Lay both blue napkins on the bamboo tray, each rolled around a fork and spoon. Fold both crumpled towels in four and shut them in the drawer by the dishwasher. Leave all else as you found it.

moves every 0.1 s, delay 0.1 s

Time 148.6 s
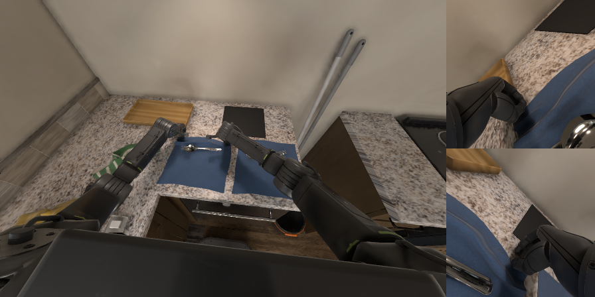C555 R499653373500600502510498599013t513528604i518554606m503552606r489551603l477553592e547596292 L443654379500600502491502400000t513456598i517452604m503454602r490453603l476451591e415606284 E506554

Ri500496499
hold
Lt500504501i500498500
R501502498t500501500i500497499r500496500l500496500 L501499499t500499500i500501500m500501500r500504500l500504500
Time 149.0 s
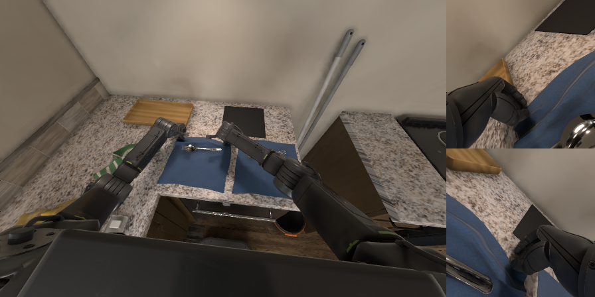C555 R499653373500600502510498599012t512527605i518552606m503551605r489551603l477553592e547596292 L443654379500600502491502400008t513470604i518450605m503449605r490449602l476447591e415606285 E506554

R501499498t501507498i499495498m500499499r500494500l500494500 L501495499t501487496i500508498m500504499r500506500l500506500
R501494498t500502499i500499499m499500500r500498499l500498500 L501490499t503475489i499515495m501507497
R501487499t501506499i500498500m500499500r500497499l500497500 L500484499t504470484i499517492m501509496
R501483499t501509497i500496499m500498499 L500481499t500507503i500498501m500499501r500499500l501499500
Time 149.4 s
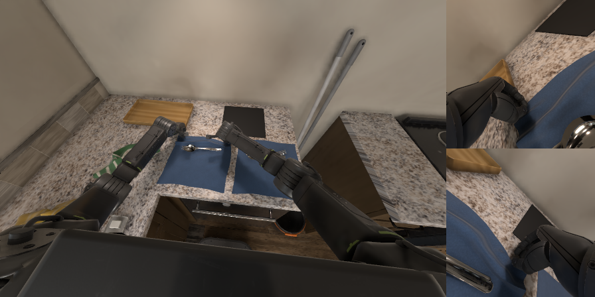C555 R499652372500600502510498599006t513530604i518548604m503550605r489547602l477549592e547596292 L444652379500600502491502400000t513459600i518454604m504454604r490454603l476453591e414605284 E506554

R501483498t501515494i499492497m501496498 L501482498t501501501i499504499m500500501r500502500l500502500
R501487498t501512495m500497499 L501486498t501499500i499505498m500501500
R501490497t500502499i500499499m500499500r500502500l500502500 L501490498t501500500i500503499m500501500r500501500l500501500
R501493497t500491503i500505501m500505502r500507500l500507500 L501493498t501508502i500496500m500496500r500494500l500494500
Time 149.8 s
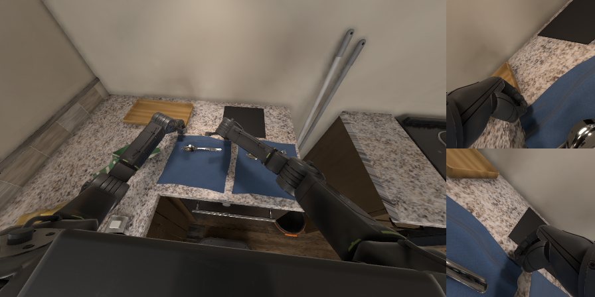C555 R499647372500600502510498599000t513539601i517546604m504547603r489545602l477547592e549595292 L443647379500600502491502400000t512461602i518455605m504454604r490456603l476454591e413604285 E506554

R500494496t500487504i501507502m500506502r500508500 L501494497t501512503i500494501m500495501r500493499l500493500
R500495495t500487503i500508501m500507501r500507500l500507500 L501495496i500494501m500495501r500493500l500494500
R500495494t500490501i500507500m500506500r500506500l500506499 L500495495t500510501i500493500m500494500r500493500l500493500
R501496492t500495500i500503500m500503500r500503500l500504499 L500496494501500500500t500505500i500496500m500496500r500496500l500495500
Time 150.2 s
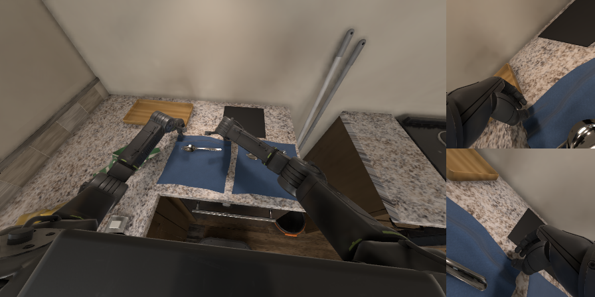C555 R499646371500600502510498599015t513526604i518553605m503554605r489554602l476555592e550595292 L443645378500600502491502400011t513472604i518449605m504449605r490449602l477447591e412604284 E506554

R501497491t500493500i500506500m500506500r500506500l500507500 L500496494t500508500i500493500m500492500r500492500l500492500
R500497491t500496500i500503500m500503500r500504500l500504500 L501497494t500503500i500498500m500497500r500497500l500497500
R500498491t500492500i500507500m500507500r500507500l500507500 L501497494t500507500i500493500m500493500r500493500l500493500
R500499492t500497500i500503500m500503500r500503500l500503500 L501498494t500503500i500497500m500498500r500497500l500497500
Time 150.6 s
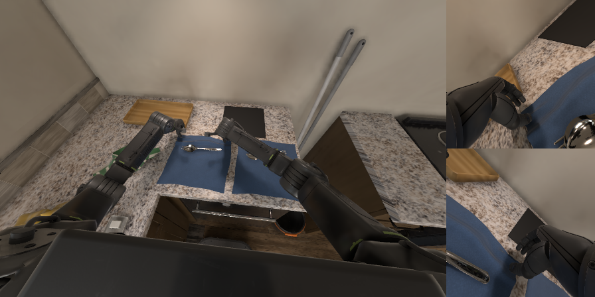C555 R499645369500600502510498599026t513520604i517559605m503559605r489560602l476561592e552596291 L443644377500600503491503400023t513479604i518443605m504442605r489442602l477440592e411604283 E506554

R501499493t500494500i500506500m500506500r500506500l500506500 L500499495t500508500i500492500m500493500r500493500l500493500
R500499495 L500499496r500495500
hold
L501499498r500498500
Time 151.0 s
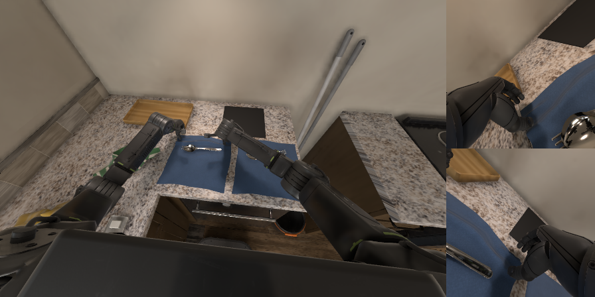C555 R499645367500600502510498599038t513514604i518565605m503565605r489566602l476567592e553597291 L443644375500600503491503400038t513486604i518435605m504436605r489435602l477433592e410605282 E506554

hold
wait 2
R502500500501500500500t500502500r500498500l501498500 L501501500t500498500i500501500r500502500l500501500
R502502501t500508499i500497500m500498500r500494500l501494500 L501502501t500492499i500504500m500502500r500505500l500504500
R503505502t500503500i500498500r500498500l500498500 L500505503500501500500t500497500i500502500r500502500l500503500
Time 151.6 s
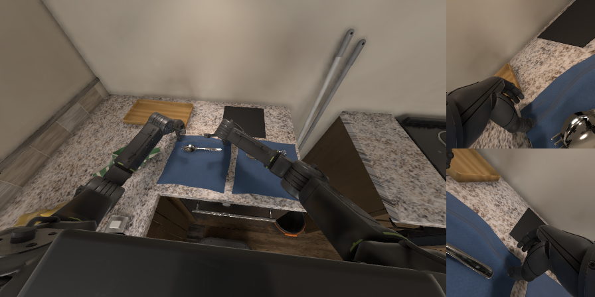C555 R499645367500600502510498599039t513514604i518565605m503566605r489565602l477567592e553597291 L443644375500600503491503400039t513486604i518435605m504435605r489435602l477433592e410605282 E506554

R503507503t500504500i500496500m500495500r500495500l500495500 L500508505t500496500i500505500m500505500r500505500l500505500
R503508503t500503500i500496500m500495500r500496500 L500510505i500504500m500505500
R502509503t500503500i500496500m500495500l500496500 L501510504t500494499m500501500
R502509501i500496500m500496500 L501510502t501482496i500509498m500504499
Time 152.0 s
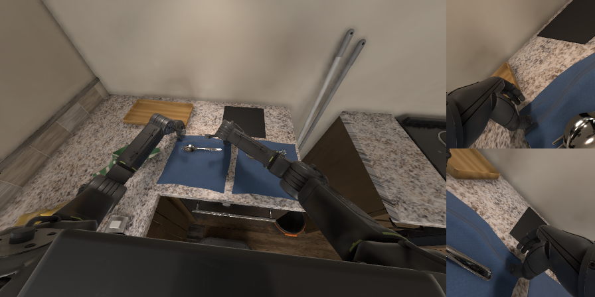C555 R499647368500600503510497599029t513520604i517561605m503560605r489559602l477561592e552598290 L443647377501600503490503401029t513481604i518440605m504440605r489440602l477439592e411605283 E506554

R501510500t500506499m500498500 L501511501t500499500i500501500m500501500
R501510499t502518495i500492498m500496499 L501510500t501491498i500506499m500505499
R501509499t500501500i500499500m500499500 L501509499t499509502i500497501m500500501
R501507498t501508498i500494499m500496499 L501507499
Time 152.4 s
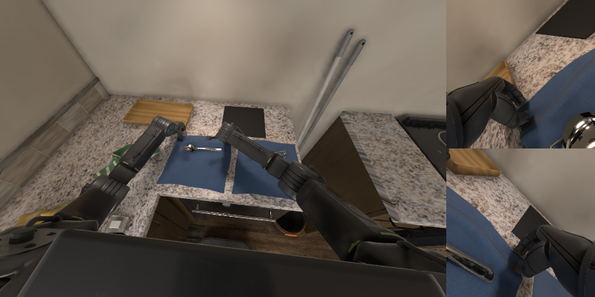C555 R500651369500600503510497599013t514530602i517555604m503556605r489558602l477560592e551598290 L443651378501600503490503401015t513472603i518445605m504443604r489441602l477439592e413605283 E506554

R501505498t499490503i500503502m500502501 L501506499i500496501
R501503498i500503501
Ri500504501
Rm500501500
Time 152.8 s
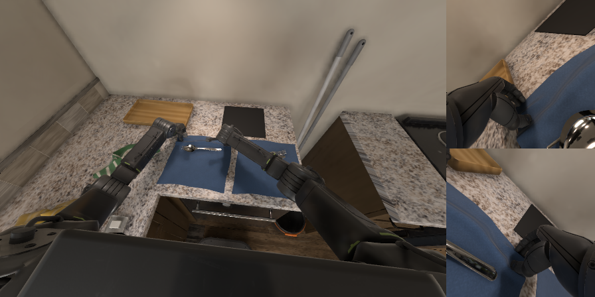C555 R500653369500600503510497599021t513523604i518557605m503557605r489558602l477560592e550599290 L443653378501600503490503401025t512479604i518442605m504442606r489441602l477439592e414606283 E506554

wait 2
R501500499 L501500498
R501501499 L501501498
R501502499 L501503499
R501503499 L500504499
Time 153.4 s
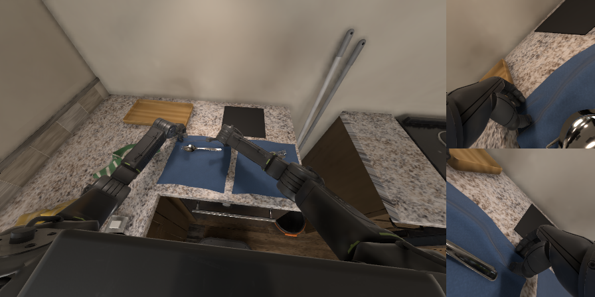C555 R500653369500600503510497599024t513521605i518557605m503558605r489558602l477560592e550599290 L443653378501600503490503401025t512480604i518442605m504442606r489441602l477439592e414606283 E506554

L500505499
Rt500499500 Lt501500500
R501503500
L501504500t501501501
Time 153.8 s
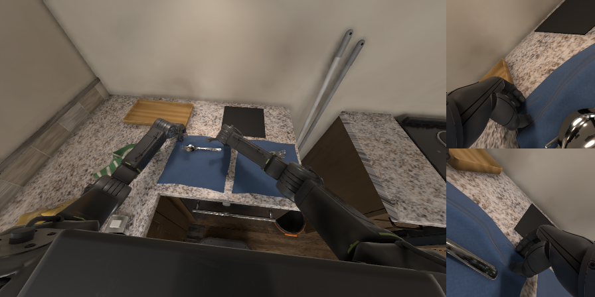C555 R500653370500600503510497599023t513522604i518557605m503558605r489558602l477560592e549599291 L443654379501600503490503401025t512479604i518442605m504442605r489441602l477439592e414606284 E506554

hold
Lt501501501
Rt499498500
L500504499
Lt502502501
hold
R501503499
Lt502502500
hold
Rt499498501
hold
L501503499500500501500
R501504500499500500500t500500501i500499500m500498500r500498500l500498500 L501503500499500501500t501500501i500501500m500501500r500502500l500502500
R501503500t500507499i500495499r500493500l500493500 L501504500t501495499i500504499m500502499r500507500l500507500
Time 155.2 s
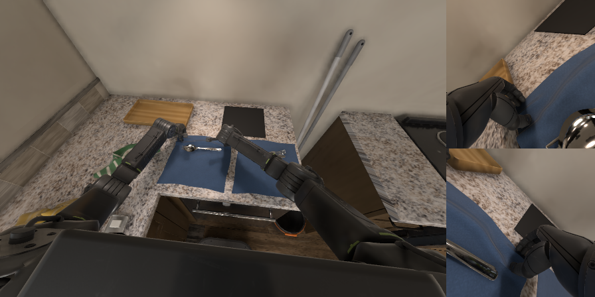C555 R500653370500600503510497599024t513522604i518557605m503558605r489558602l477560592e549599291 L443653379501600503490503401025t512479604i518442606m504442606r489441602l477439592e414606284 E506554

R501503500500500500500t501516496i500491498m500495499 Lt502486497i500509498m500505499
Rt503526490i500486495m500493497r500494500l500495500 L500504499501500500500t503475491i499513496m500507497r500505500l500506500
Rt503524490i499487496m500492498l500497500 Lt504471487i499515495m500509497r500503500
R500502498t502513494r500497500l500497500 Lt502478489i499512495m500507498r500503500l500503500
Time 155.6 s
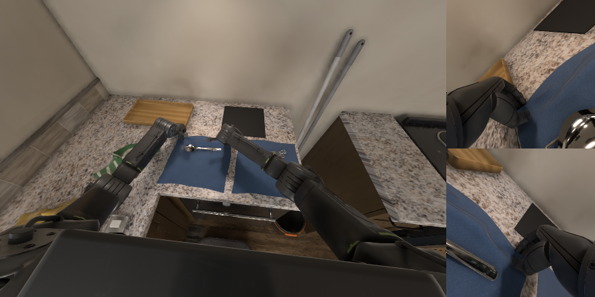C555 R500654370500600502510498599003t514535601i518549603m503553604r489552602l477553592e549598291 L443654379500600502490502401007t514468602i518450604m504447604r489447602l477446592e414606285 E506554

R500502497501500500500 Lt502483491m500505499
Rt501510496i500492498m500498500r500497500l500497500 L500502498501500500500t502484492i500511496r500503500l500503500
R501502499502500500500t501508497i500493498r500497500l500497500 L500503499t502485493i500512497m500504500r500503500l500503500
R501503499t501506498i500493499r500497500 L500503499501500500500t502486494i500511497
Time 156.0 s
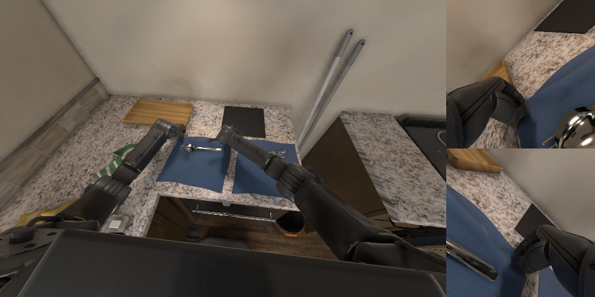C555 R500654370500600503510497599000t513538601i517548603m503548603r489549602l476550592e549599290 L443654378500600503490503401000t514462600i517451603m504451603r489451602l476449592e414606284 E506554

Rt501507498m500498500r500497500l501497500 L500504499501500500500t502484492i500513496m500505499r500502500l500502500
R501503499501500500500 L500504499501500500500t502484493r500503500l500503500
R501504499501500500500t501510496i500491497m500497499 L500505499501500500500
Rt502512495i500490497m500496499r500498500l500498500 L501505499501500500500m500504499
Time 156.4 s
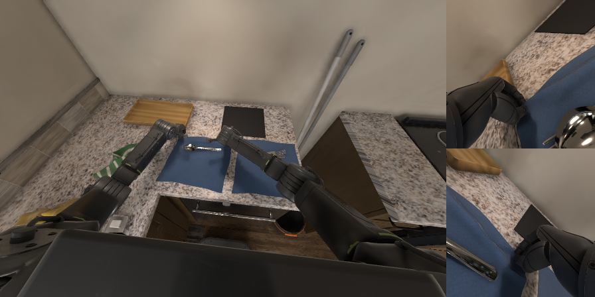C555 R500654370500600505510495599000t513537602i517547604m503547604r489545602l477547592e549599290 L443654379501600505490505401000t514463601i518452604m503453603r489454602l476452592e414606284 E506554

R501504499501500500500t502515493i500488496 L501505499501500500500t502481490i499515495m500504499r500502500l501502500
Rt503520490i500486494m501495498 L500504499501500500500t502478487i499517493m500505498
R500503499501500500500t503523487i499484493m501494498r500499500l500499500 Lt502476486i498518493
R500504499t504525485i499482492m501493497r500499500l500499500 L500505499t502476486i496518492m501505498r500501500l500501500
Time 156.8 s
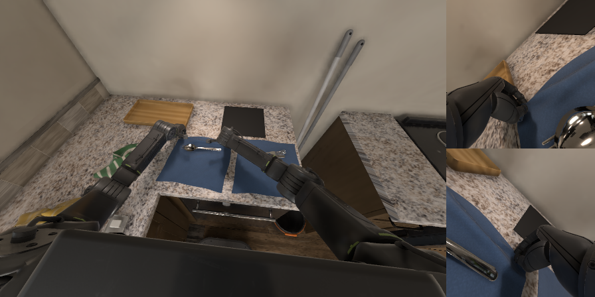C555 R500654370500600507510493599000t513538602i518547605m503545604r489543602l477545592e550600290 L443654379501600507490507401000t515462601i520452605m503457603r489456602l477455592e414607283 E506554

Rt504525485m500493497 Li492515493r500502500l500502500
Rt503526484m500493497r500499500l500499500 L500504498500500501500m501507497
Ri498483492m500493497r500498500l500499500 Lt504480487i494516493
Ri499482491l500498500
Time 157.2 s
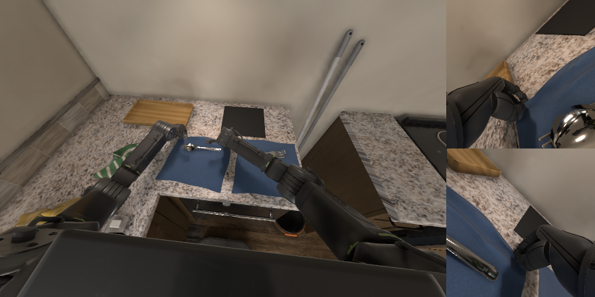C555 R499654370500600508510492599000t512539602i517545605m503545604r489542602l477544592e550600290 L443654379501600508490508401000t513457600i523455604m504455604r489458602l477456592e414607283 E506554

Rt505526484m500492497 Li494517492
Lt505480487i496519491m501509496r500501500l500501500
Ri499481491
hold
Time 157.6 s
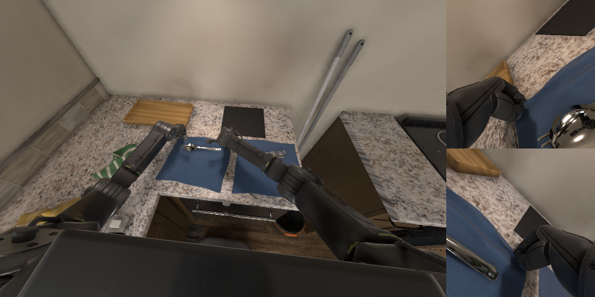C555 R499654370500600508510492599000t512540602i517545605m502545604r489541602l477542592e550600290 L443654379501600508490508401000t511457599i519454605m503454604r489459602l477457592e413607283 E506554

Rm502492496 Lt506479487
R502504499r500499500
hold
Rm501491496
hold
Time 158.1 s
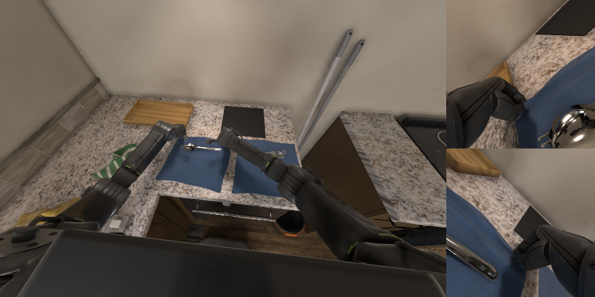C555 R499653370500600508510492599000t513539602i518545605m504545604r489540602l477542592e550600290 L443654379501600508490508401000t511456600i519453605m503453605r489459602l477458592e413607283 E506554

hold
Li497520490
R501502499 L499503499
R501500499500500499500 L499500499m501511495
R501496498 L500496498500499500500
R500491496501500499500 L500490495501499500500r500501500
R500487494502500499500t505527483l500499500 L500485493502499500500l500501500
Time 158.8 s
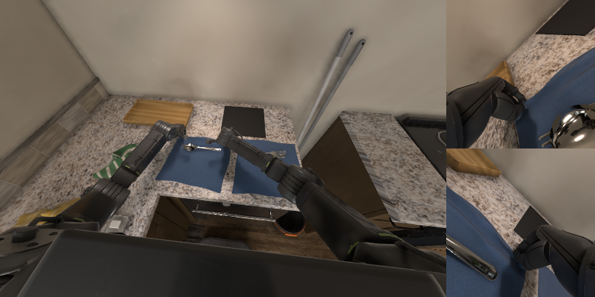C555 R499653369501600508510492599000t513539602i518545605m505545604r489540602l477542592e550600289 L443653378501600508490508401000t511457600i520454605m502453605r489459602l477458592e413607281 E506554

R499485491504500499500 L500482489503500500500
R500486488505500499500i498480490 L500483487505500500500t506478486
R500488487506500499500 L500485485506500499500
R499490486507500499500 L500488483507500499500
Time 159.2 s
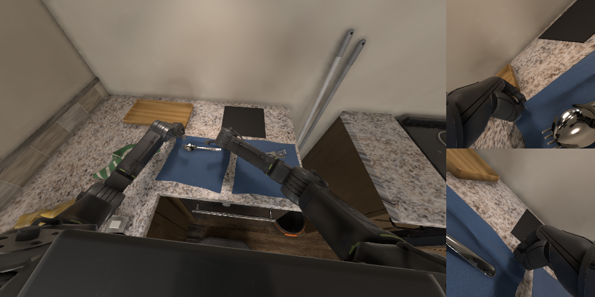C555 R499648367502599512510488599000t513540602i518545605m505545605r489540602l476541592e553601288 L443648375501599512490512401000t511457600i519454605m501453605r489460602l477459592e410607278 E506554

R499491485508500499500 L499490481508500499500
R499494483509500499500 L499492480509500499500
R499496482509500499500 L499495480509500499500
R499499483510500499500 L499498481510500499500
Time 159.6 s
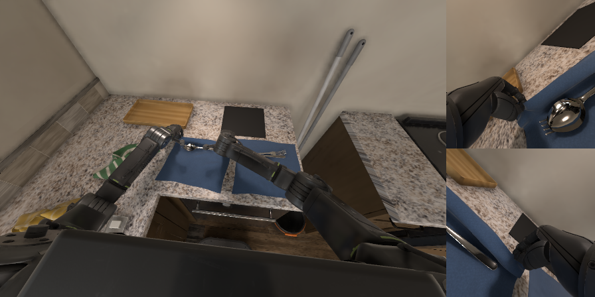C555 R498646362503598521509479597000t513540602i519545605m505545605r489540602l476541592e557603285 L443645369502598521491521403000t511456600i519454605m501453605r489460602l477459592e406609271 E506554

R499501483510500499500 L499500481510500499500
R499503483510500499500 L500502481510500499500
R500504483510500499500e507508490 L500502481510500499500
R500505483510500499500e506507490 L500503482510500499500
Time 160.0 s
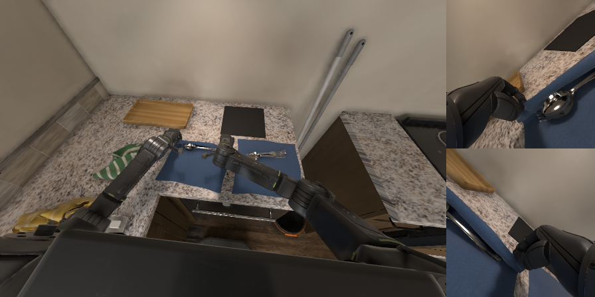C555 R498646357504595532509468594000t513540602i519545605m505545605r489540602l476541592e559607281 L442645364503595532491532406000t511456600i519454605m501453605r489460602l477459592e404611262 E506554

R499506483510500500500 L499504482510500499500
R499508483509500500500 L499505484509500499500
R499508485508500500500 L499506485508500500500
R500509487506500499500 L500505488506500500500
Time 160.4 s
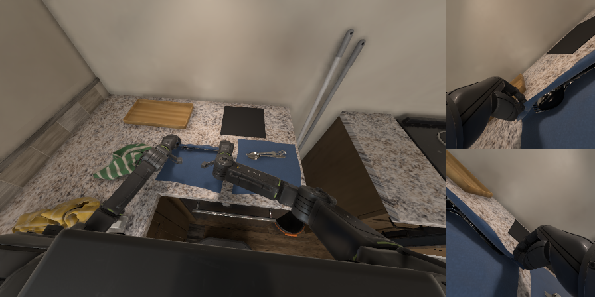C555 R497648352505590542509457590000t513540602i519545605m505545605r489540602l476541592e561610278 L441646359504591542492542410000t510456600i519454605m501453605r489460602l477459592e404614253 E506554

R500507490504500499500 L500505490505500500500
R500505493503500500500
L501502496
R501501498501500500500
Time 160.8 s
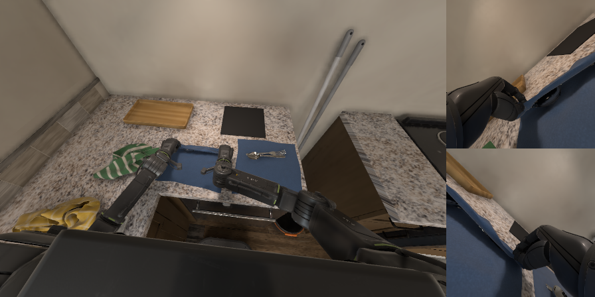C555 R497650350505588547509453588000t513540602i519545605m505545605r489540602l476541592e561612275 L441648356504588547491547412000t510456600i519454605m501453605r489460602l477459592e406616247 E506554

hold
hold
hold
R501499498 L500500497
R501500497 L500502496
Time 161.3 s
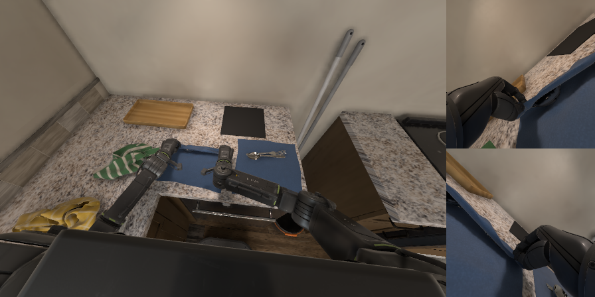C555 R497651349505588547508453588000t513540602i519545605m505545605r489540602l476541592e561612275 L441648356504588547492547412000t510456600i519454605m501453605r489460602l477459592e406616247 E506554

R500501496 L500504494
R500501496 L500505493
R500501496 L500504494
L501502496i497520491
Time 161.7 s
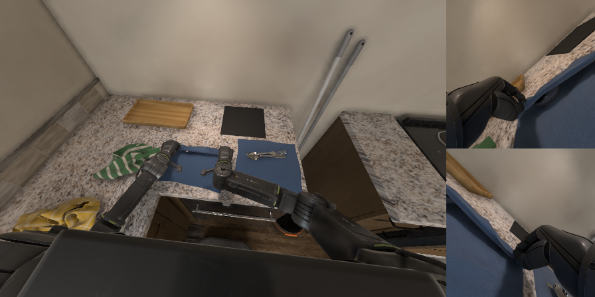C555 R497651349505588547508453588000t513540602i519545605m505545605r489540602l476541592e561612274 L441649355504588547492547412000t510456600i519454605m501453605r489460602l477459592e406617245 E506554

Rt503520489i498485493m499493497r500502500l500502500 Lt505486492i497515493m502508496r500498500l499498500
Rt500504498i498495497m499499499r500506500l499505500 Lt503501501i498506498m502502499r500494500l499494500
Rt500491502i500503499m499504500r500509501l500509500 Lt503513504i499498500m502498500r500491500l499492500
Rt502489503i502503500r500507500l500507500 Lt503515505i500498500m502498500r500492500
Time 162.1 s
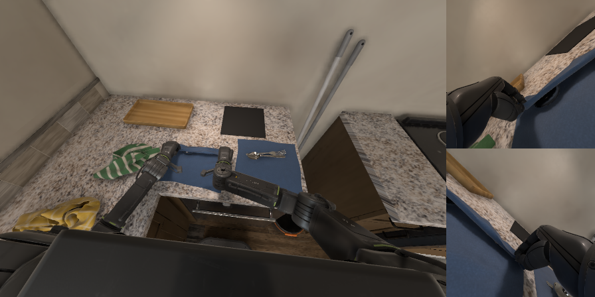C555 R497651348505588547508452588000t511539602i516546605m503546605r489543602l476544592e561613274 L441650354504588547492547412000t510457600i518453606m502452606r489457602l477455592e407617245 E506554

Rt502488503i502503500m500503500r500505500l500505500 Lt504516504i499498499m502499499l500495500
Rt501494501l501503500 Lt502508502
Rt500499500i500501500 Lt500501500i500499500l501498500
Rt500499500i500503500m500503500r500503500l501504500 Lt499501500i500497500m499497500r500497500l501497500
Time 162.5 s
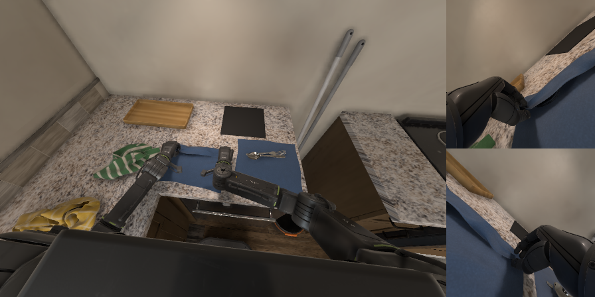C555 R497651348505588547508452588009t513528605i518550605m503550605r489550602l477551592e561613274 L441650354504588547492547412010t513473605i517451605m504450605r489451602l477449592e407617245 E506554

Rt500498500r500503500 Li500497500m499497500l500496500
Rt500498500 Lr500497500l500497500
Ri500501500
Rt500498500i500502500m500502500r500503500l500503500 Lt500502499i500498500m500498500r500498500l500498500
Rt500497500i500503500m500503500r500503500 Lt500503499i500497500m500497500r500497500l500497500
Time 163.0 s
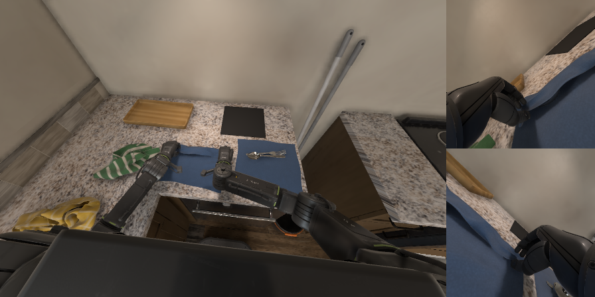C555 R497651348505588547508452588014t513526605i518552605m503552605r489552602l477554592e561613274 L441650354504588547492547412013t512473605i517448605m503447605r489447602l477445592e407617245 E506554

Lt500503500
hold
Rt500498500i500502500m500502500r500502500l500502500 Lt500503500i500498500m500498500r500498500l500498500
hold
hold
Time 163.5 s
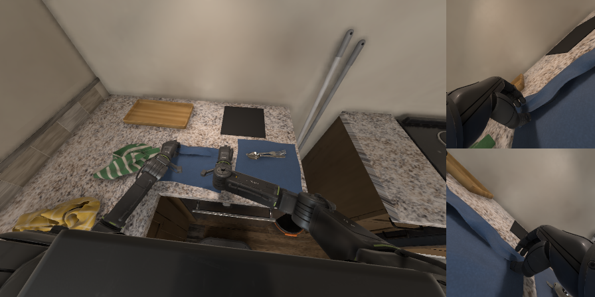C555 R497651348505588547508452588020t512523605i518556605m503556605r489556602l477558592e561613274 L441650354504588547492547412020t512477604i517445605m503444605r489444602l477442592e407617245 E506554

hold
hold
R501495494499500501500t500499500i500501500m500501500r500501500l500501500 L500494494i500499500m500499500r500499500l500499500
R501490489498500501500t500497500i500502500m500503500r500503500l500503500 L498490488499500500500t500502500i500497500m500497500r500497500l500497500
R501485481496499501500i500503500 L496485481496500500500
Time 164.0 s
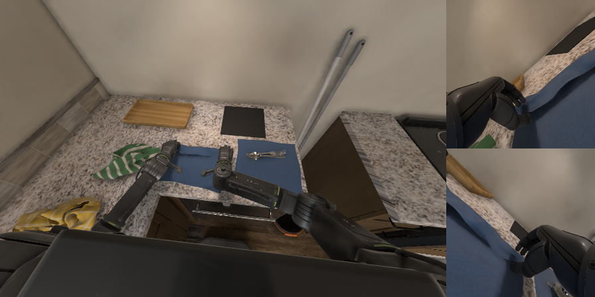C555 R497651348505588547509453588022t512522605i518557605m503557605r489557602l477559592e561613274 L441649353504588547492547412023t512478604i517443605m503443605r489443602l477441592e407617244 E506554

R500483475494499501500e506508487 L495483475494501501500t500503500i500497500m500497500r500497500l500497500e474483492
R498484470491497501500t500497500i500503500m500502500r500502500l500503500e504513478 L493484473492504501500t500503500i500497500m500498500r500498500l500498500e466476495
R496486467489494501500m500502500r500502500e500517471 L492487473490507502500t501504500i500497500m500497500r500497500l500497500
R494488464488491500500t500496500i500503500m500503500r500503500l500503500e498517470 L490490474488511502500i500497500r500497500l500497500
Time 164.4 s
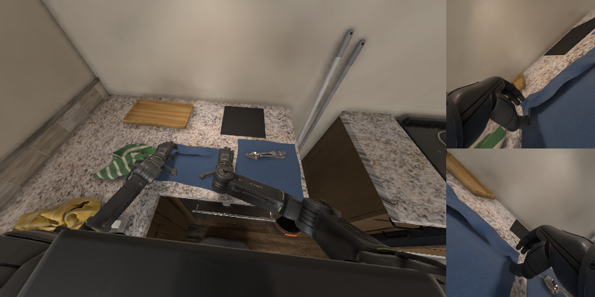C555 R496646339503592540507460591029t512519605i518560605m503560605r489560602l477562592e563615270 L439644346505591541489541409030t512481604i517439605m503439605r489439602l477437592e399612241 E506554

R493491463487490500500e498514474 L490491474486512503500t500503500i500497500m500497500r500497500l500497500
R492493463486490500500t500497500i500503500m500503500r500503500l500503500e492514472 L490494473485513503500t500503500
R490496465485490500500e478518461 L491496473484512503500i500498500m500498500r500498500l500498500
R489500466485491500500t500498500i500502500m500502500r500502500l500502500e463521449 L492501472485510504500
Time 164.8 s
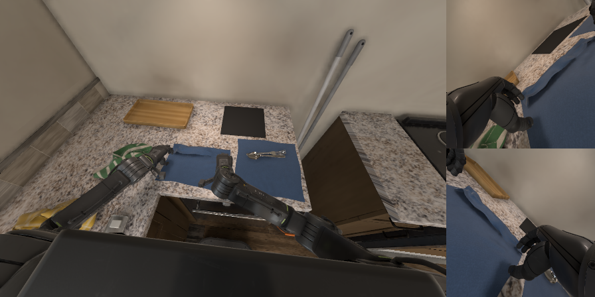C555 R494643327499597525497475597035t512516605i518563605m503563605r489564602l477566592e563620261 L436642337506596526476526407036t513485604i517436605m503436605r489436602l477434592e385599243 E506554

R489505467486493499500t501498500i499502500m500502500r500502500l500502500e452519443 L492506472485508504500t500502500i500498500m500498500r500498500l500498500
R489510470487495498500e452512448 L493511473486507504500
R489513474488496498500i500501500e456506457 L494514476488506504500
R491513481490497498500t500499500e466501470 L496514481490504504500
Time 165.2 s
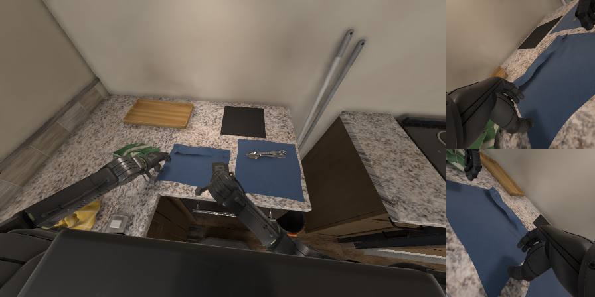C555 R490645317498600509488491599039t513514605i517565605m503565605r489566602l477568592e550626244 L433644328504600509466510406040t513487604i517434605m503434605r489434602l477432592e377586246 E506554

R493511486493498499500e475500479 L498512486493503503500
R496506491e485499489
L500502495
L501500497
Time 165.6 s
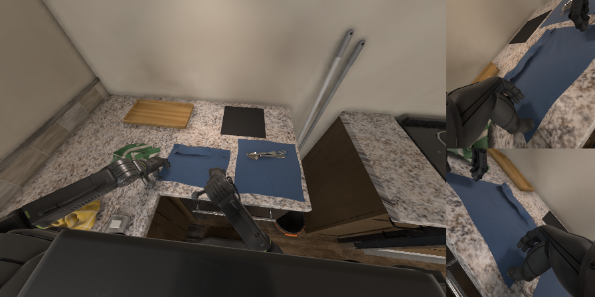C555 R487648312500600501486499599040t513513605i518566605m503566605r489566602l477568592e541626235 L432648323501600501463502407040t512487604i517434605m503434605r489434602l477432592e376583247 E506554

R500500499500500500500
hold
hold
R501501499 L501501500
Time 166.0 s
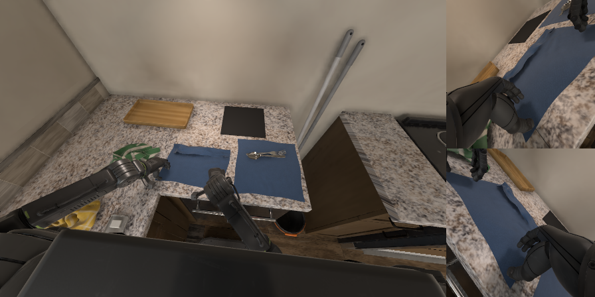C555 R487648312500600501486499599040t513513605i518566605m503566605r489566602l477568592e540626235 L432648323501600501463501407040t512487604i517434605m503434605r489434602l477432592e376583246 E506554

R501503499e506500505 L501503500
R501506500e509500508 L502506501
R501508501e510500510 L502508501
R501509501 L502509501
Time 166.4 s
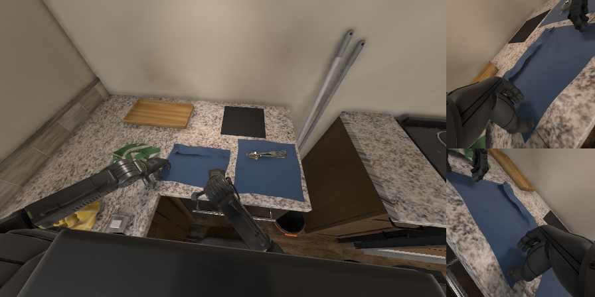C555 R487650312500600501486499599040t513513605i518566605m503566605r489566602l477568592e541626236 L432650323501600501463501407040t512487604i517434605m503434605r489434602l477432592e377584247 E506554

R500508501 L501508501
R500506500500500500500 L501507500499500500500
R501504500 L501505500
R501502499
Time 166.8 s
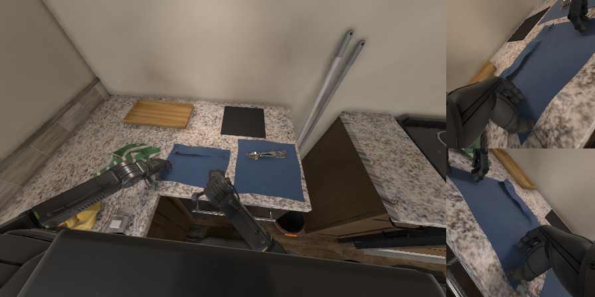C555 R487652312500600501486499599040t513513605i518566605m503566605r489566602l477568592e543626237 L432653324501600501463501407040t512487604i517434605m503434605r489434602l477432592e378587247 E506554

hold
R501500499
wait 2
R501500499 L500500499
R501502499 L501501499
R501503499 L501503499
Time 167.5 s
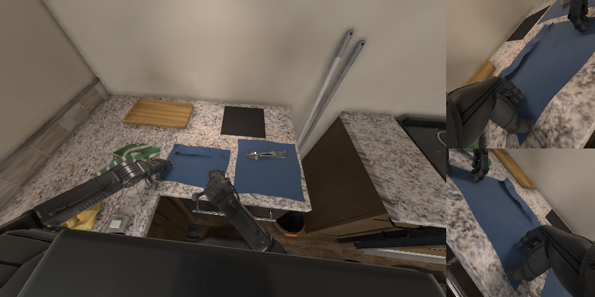C555 R487653313500600501486499599040t513513605i518566605m503566605r489566602l477568592e543627237 L432653324501600500463501407040t512487604i517434605m503434605r489434602l477432592e378587247 E506554

R501504499 L501504499
R501504499 L501504499
hold
Lt500500501
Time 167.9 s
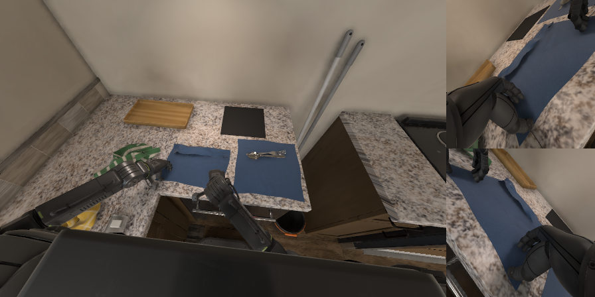C555 R487654313500600501486499599040t513513604i518566605m503566605r489566602l477568592e543627238 L432654325501600501463501407041t512487604i517434605m503434605r489434602l477432592e378588247 E506554

Lt501500501
R501503500 Lm501500501
hold
Rt500499500 L500503499
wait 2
Ri499500500
Rt500499501m500500501
Lt501500500
hold
R501503499
